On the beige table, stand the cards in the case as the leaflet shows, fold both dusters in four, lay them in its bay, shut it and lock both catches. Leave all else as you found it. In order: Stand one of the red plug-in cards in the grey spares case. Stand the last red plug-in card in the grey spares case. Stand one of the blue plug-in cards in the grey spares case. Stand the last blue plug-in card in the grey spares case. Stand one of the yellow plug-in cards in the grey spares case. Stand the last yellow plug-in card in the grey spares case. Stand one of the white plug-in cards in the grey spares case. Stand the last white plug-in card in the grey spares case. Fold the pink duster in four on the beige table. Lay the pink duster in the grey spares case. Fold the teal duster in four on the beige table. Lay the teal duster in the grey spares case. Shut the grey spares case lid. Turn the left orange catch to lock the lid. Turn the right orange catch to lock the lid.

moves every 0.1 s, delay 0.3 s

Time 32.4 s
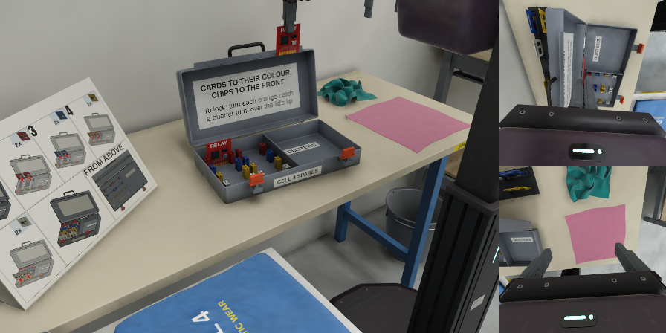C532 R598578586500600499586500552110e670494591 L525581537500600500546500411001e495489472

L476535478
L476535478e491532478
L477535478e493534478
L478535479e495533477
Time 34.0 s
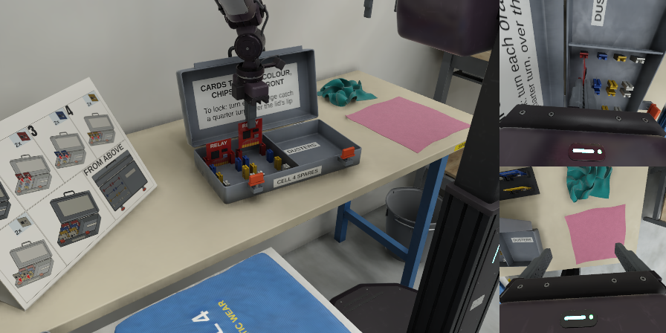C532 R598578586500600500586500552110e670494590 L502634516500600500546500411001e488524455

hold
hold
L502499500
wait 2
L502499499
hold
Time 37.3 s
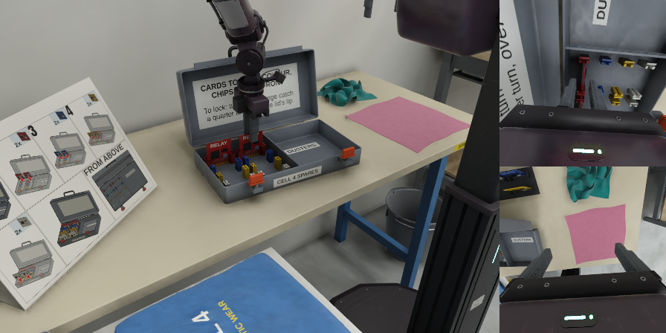C532 R598578586500600500586500552110e670494590 L502641516500600500546500411022e487527458

L512469507
L520465513
L525463516e499488517
L527463517e499486519
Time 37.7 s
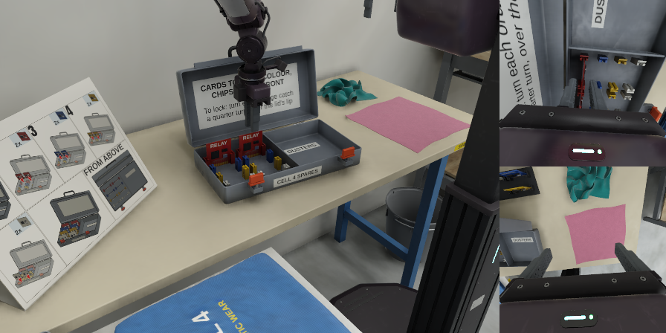C532 R598578586500600500586500552110e670494590 L505631517500600500546500411022e488524456

L527464517e500486523
L526464516e501486524
L526463516e503479526
L526463516e506469528
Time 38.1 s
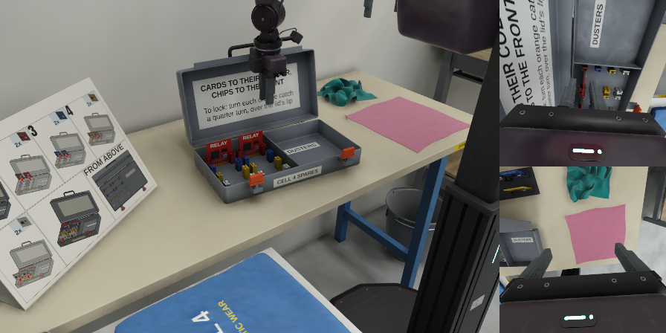C532 R598579586500600499586500552110e670494591 L516615525500600500546500411022e487518463

L526463516e509466528
L525464517500500500503e512465526
L521469520e514468525
L516473524e515471524
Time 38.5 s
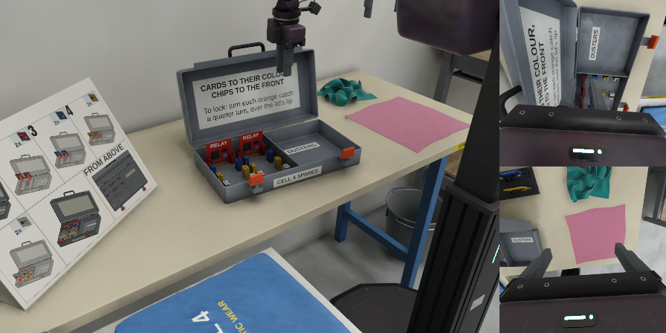C532 R598578586500600500586500552110e670494590 L527598533500600500546500411022e490506474

L510478529500499499500e515479525
L503485533500498499500e513488525
L496492537500498500500
L491496541500497500500
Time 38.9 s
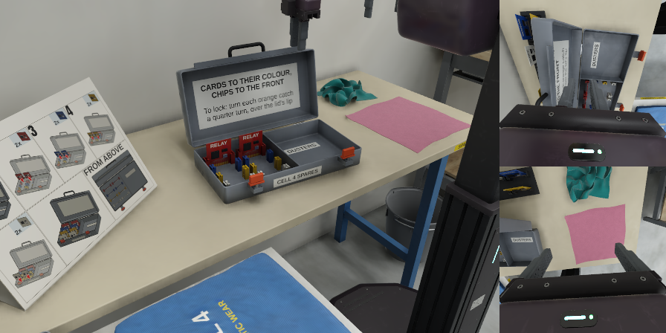C532 R598578586500600500586500552110e670494590 L534586543500600500547500412025e496493484

L488498543501497500500
L487499544501497500500
L487500543501497500500e520502533
L487500542501497500500
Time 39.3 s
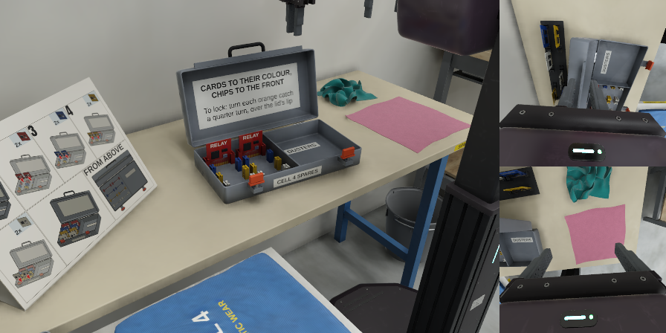C532 R598579586500600500586500552110e670494590 L530584562500600500550500413025e502492497

L488502540501497501500
L491508536500497501500
L494516529
L496523522501499500500
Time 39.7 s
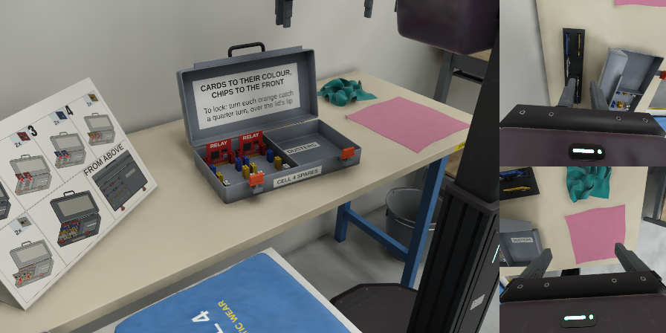C532 R598578586500600500586500552110e670494590 L524585581500600500554500416025e511494510

L499532514
L502539507
L504543503
L505545502
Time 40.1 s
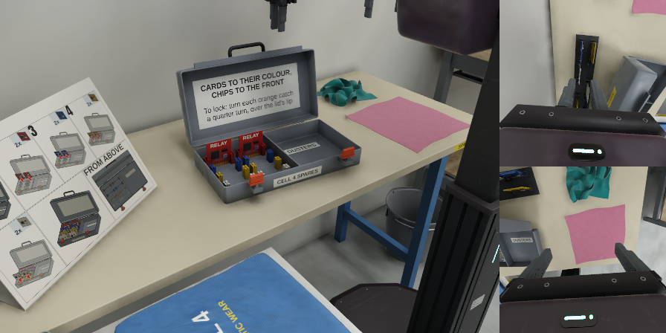C532 R598579587500600499586500552110e670494590 L523595593500600500556500417025e517502520

L505546502
L506545502
L506544501
L505541500
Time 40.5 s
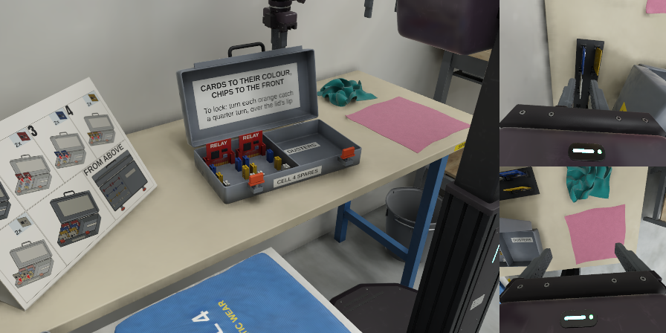C532 R598578586500600500586500552110e670494590 L524615595500600500556500417025e520515525

L503531499
L501521499
L500516499
L500515498e510520503
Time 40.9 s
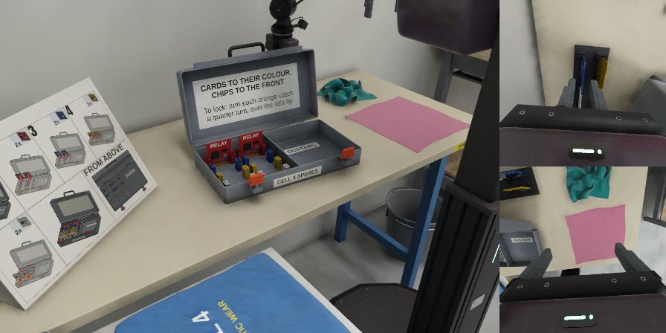C532 R598579586500600499586500552110e670494590 L526633596500600500556500417025e525527528

L500512497e508518502
L500508497
L500503498
hold
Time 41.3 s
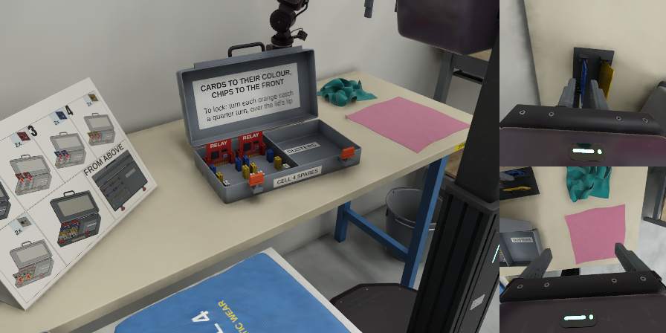C532 R598578586500600499586500552110e670494590 L527640596500600500556500417025e528534529

L500499497
hold
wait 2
L499499497
L498499496
